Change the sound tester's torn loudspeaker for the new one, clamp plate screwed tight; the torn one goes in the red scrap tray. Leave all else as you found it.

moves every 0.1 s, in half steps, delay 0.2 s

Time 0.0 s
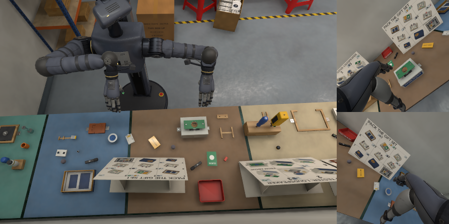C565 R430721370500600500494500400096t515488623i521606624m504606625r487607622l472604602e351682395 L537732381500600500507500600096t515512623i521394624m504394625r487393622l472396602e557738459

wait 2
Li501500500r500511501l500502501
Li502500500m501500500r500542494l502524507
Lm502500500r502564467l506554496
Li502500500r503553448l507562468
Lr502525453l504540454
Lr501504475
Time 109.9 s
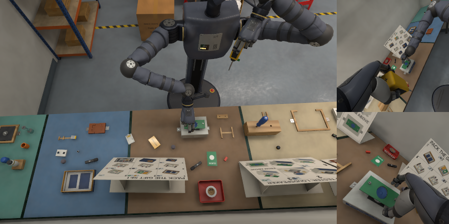C565 R523764354503600498503498400073t515503625i524591625m506591625r490540566l478538559e446691398 L576677412496600502550501586036t514480624i524430625m507429625r490457556l478458551e661663414

R473466492518500472500e457492542 L433540436500520500500
R472474490518502470500 L435542435499522501500
R472474490518500470500 L435542435499522501500
R473474492515500470500 L436540436499520501500
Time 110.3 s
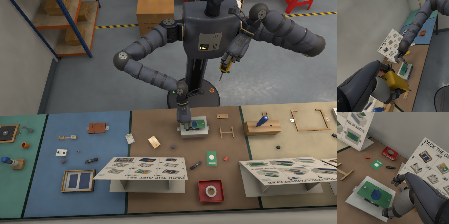C565 R520754353518598508503508400076t515502625i524592625m507592625r490540566l478538559e438687406 L562685399497600503562500578036t514480624i524430625m507429625r490457556l478458551e653670404

R473474492515500470500 L436540436499520501500
R473476492518500470500 L435540435499522501500
R475476490518500470500 L435540435499522501500
R476478492518502470500 L435540435499520501500
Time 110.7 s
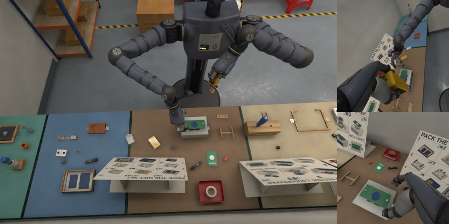C565 R515748351540589520506520402076t515502625i524592625m506592625r490540566l478538559e430689414 L549695385497600503574500567036t514480624i524430625m507429625r490457556l478458551e643678395

R476476492518500470500 L435542435500520500500
R475476493518500470500 L435540435499522501500
R475476493518500470500 L435540438499522501500
R475478493518500470500 L439538439499520501500e438522486
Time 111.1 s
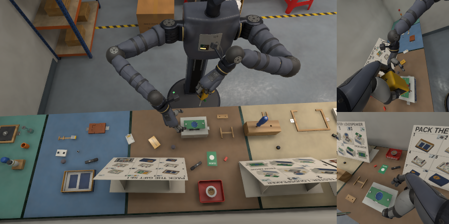C565 R510742350558575532511531406076t515502625i524592625m506592625r490540566l478538559e427692419 L535704371498600504584500555036t514480624i524430625m507429625r490457556l478458551e631686389

R478478493517500471500 L443534444499518501500e440514490
R478478493515500472500 L457524456499514501500
R479480495515500472500 L471516472499510501500
R483482496512500478500 L485504487
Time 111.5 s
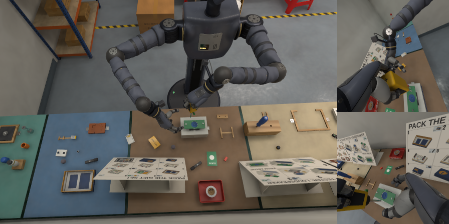C565 R506737348573555540519540410076t515502625i524592625m506592625r490540566l478538559e425696421 L521713357498600504591500541036t514480624i524430625m507429625r490457556l478458551e617691386

R490488498509500486500
R497494500505500493500 L501496501
hold
hold
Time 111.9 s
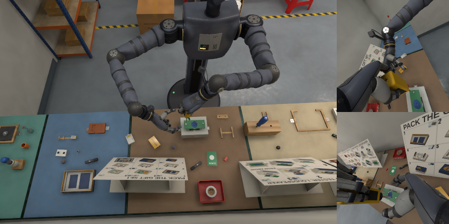C565 R502733347581539545526545414076t515502625i524592625m506592625r490540566l478538559e425699421 L517715353498600504593500537036t514480624i524430625m507429625r490457556l478458551e612692385

hold
Lt505464488
R506498503
R521500508
R538500514499502501500e499490501
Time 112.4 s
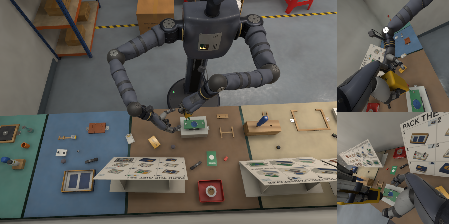C565 R502732347581538545526545415076t515502625i524592625m506592625r490540566l478538559e425699421 L517715353498600504593501537036t514480624i524430625m507429625r490457556l478458551e612692385

R547500519
R547498519
R543500517
R535500514
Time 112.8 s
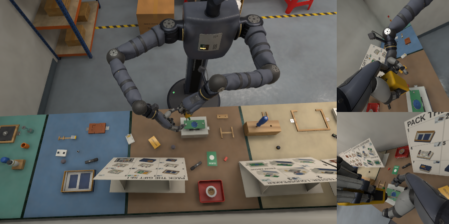C565 R509732349581538544525544414076t515502625i524592625m506592625r490540566l478538559e425698421 L517715353498600504593501537036t515480624i524430625m507429625r490457556l478458551e612692385

R519500509
hold
hold
Rt500502500i500496500m500496500
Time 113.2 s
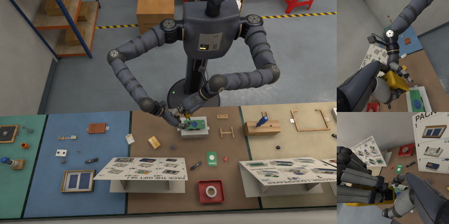C565 R516733352581538544525544414076t515502625i524592625m506592625r490540566l478538559e426698420 L517715353498600504593501537036t515480624i524430625m507429625r490457556l478458551e612692385

Rt500510500i500488500m500488500
Rm500488500
Rt500510500i500489500m500488500
Rt500509500i500489500m500490500
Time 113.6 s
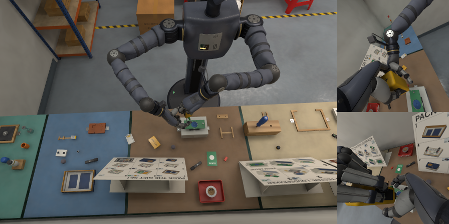C565 R516733352581538544525544414063t515507625i524585626m506585625r490540566l478538559e426698420 L517715353498600504593501537036t515480624i524430625m507429625r490457556l478458551e612692385

Rt500509500i500501500m500495500
Rt500498500i500499500
Rt501510499i499493499m500496499r500500499l501501499
Rt502522495i498483497m499490496r500500497l501501498
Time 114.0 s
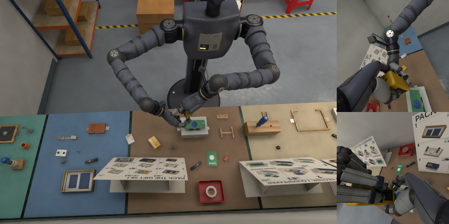C565 R516733352581538544525544414049t515514625i524581626m506574625r490540566l478538559e426698420 L517715353498600504593501537036t515480624i524430625m507430625r490457556l478458551e612692385

Rt503534491i498480496m499485495l501501497
Rt502523495i499488498m500491497l500500498
Rt501504500i500501501m500498500r500500501l500500501
Rt500494501i500507501m501502501r500500502
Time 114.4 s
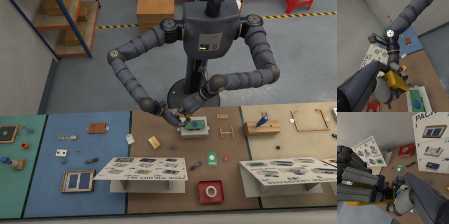C565 R516733353581538544526544414038t515519624i524573625m506571624r490540563l479540557e426698420 L517715353498600504593501537036t515480624i524430625m507430625r490457556l478458551e612692385

Rt500493501i500508501m500504501
Rt500493500i500508500m500505500
Rt501494500i500507500m500506500
Rt500497499i500503499m500508500r500500501l500500501
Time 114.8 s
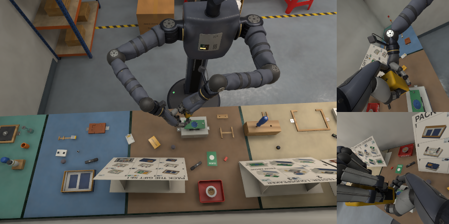C565 R516733352581538544525544414048t514514625i524580626m506573625r490540565l479539558e426698420 L517715353498600504593501537036t515480624i524430625m507430625r490457556l478458551e612692385

Ri500501500
R499498499t500498500i500502500m500507501
R482498492t500491500i500508500m500511500
R461500487t500492500i500508500m500510500
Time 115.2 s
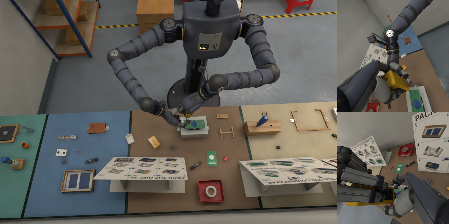C565 R516733352581538544525544414058t515510624i524584625m506582625r490540566l478539559e426698420 L517715353498600504593501537036t515480624i524430625m507430625r490457556l478458551e612692385

R444500481
R436496478 L500500500
R429486470e499492501 L500512497
R429478467 L500524494501500499500
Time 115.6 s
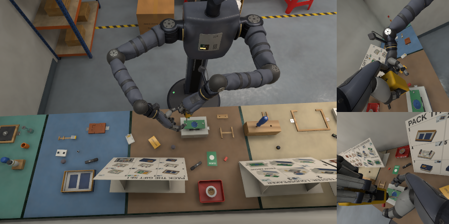C565 R507732349581538544525544414075t515502624i524592626m506592625r490540566l478539559e425699421 L517715353498600504593501537036t515480624i524430625m507430625r490457556l478458551e612692385

R443476471 L499518496
R463482480 Lt503464488
R481490491
hold
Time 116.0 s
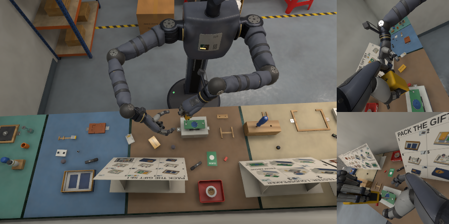C565 R493729342581538544525544414076t515502624i524592626m506592625r490540566l478539559e426698420 L517719352498600504593500537036t515480624i524430625m507430625r490457556l478458551e612694385

hold
hold
hold
L503506506
L504514510
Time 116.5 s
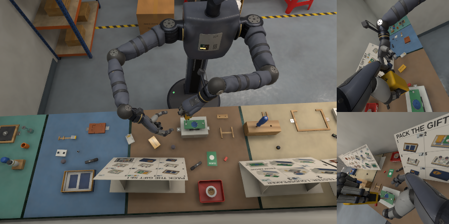C565 R492728342581538544525544414076t515502624i524592626m506592625r490540566l478539559e426697419 L517719352498600504593500537036t515480624i524430625m507430625r490457556l478458551e612694385

L504516507
L501510501
L500506500
L500506500
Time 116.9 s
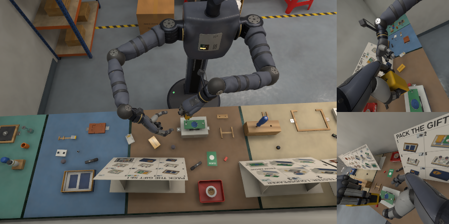C565 R492728342581538544525544414076t515502624i524592626m506592625r490540566l478539559e426697419 L517722354498600504593500537036t515480624i524430625m507430625r490457556l478458551e613696385

hold
hold
hold
L500500503
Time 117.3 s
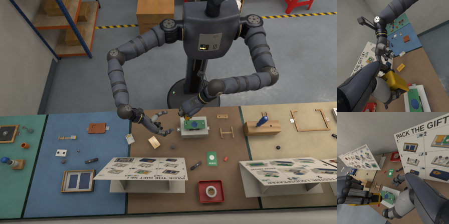C565 R492728342581538544525544414076t515502624i524592626m506592625r490540566l478539559e426697419 L517724353498600504593500537036t515480624i524430625m507430625r490457556l478458551e613697385

L500504503
L501512501
L501520501
L500520500
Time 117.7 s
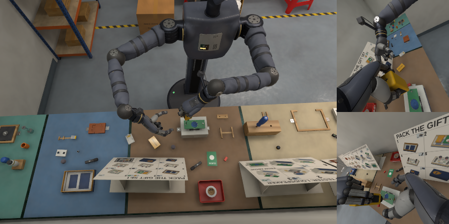C565 R492728342581538544525544414076t515502624i524592626m506592625r490540566l478539559e426697419 L517724354498600504593500537036t515480624i524430625m507430625r490457556l478458551e613697385

L501520499
hold
hold
L500520497
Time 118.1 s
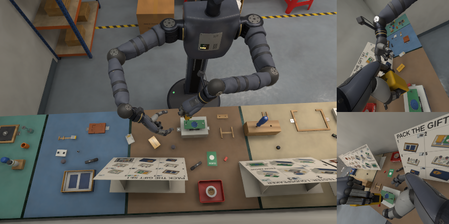C565 R492727342581539544525544414076t515502624i524592626m506592625r490540566l478539559e426697419 L517724354498600504593501537036t515481624i524430625m507430624r490457556l478458551e613698385

hold
hold
L501520499
hold
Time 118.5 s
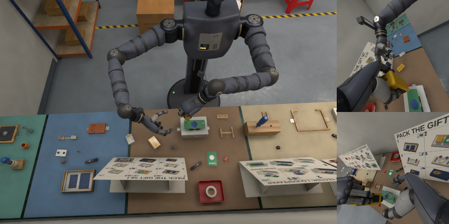C565 R492728342581538544525544414076t515502624i524592626m506592625r490540566l478539559e426697419 L517725354498600504593501537036t515481624i524430625m507430624r490457556l478458551e613698385

hold
L500520497
L500520497
hold
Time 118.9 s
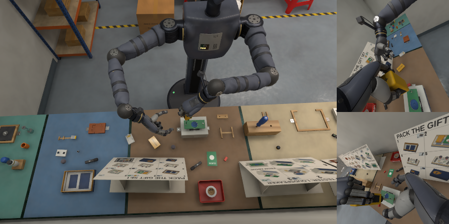C565 R492727342581538544525544414076t515502624i524592626m506592625r490540566l478539559e426697419 L517725354498600504593501537036t515481624i524430625m507430624r490457556l478458551e613698385

hold
L503520497
Lt502464488m499518494
hold
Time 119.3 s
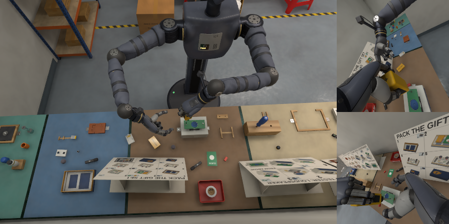C565 R492727342581538544525544414076t515502624i524592626m506592625r490540566l478539559e426697419 L517725354498600504593501537036t515481624i524430625m507430624r490457556l478458551e613698385

hold
hold
hold
L501520499
